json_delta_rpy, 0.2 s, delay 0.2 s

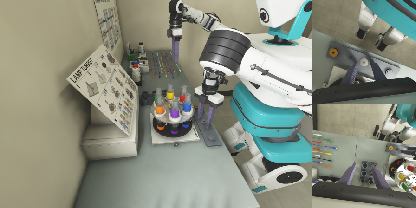R 418 -315 246, -1 0 -100, -14 99 0, 60. L 272 -17 26, 0 0 -100, -62 78 0, 48. Base. Camera 452 576 547, 9 -81 -58, -100 -7 -5

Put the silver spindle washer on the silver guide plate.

{"left": {"grip": 0.06}}
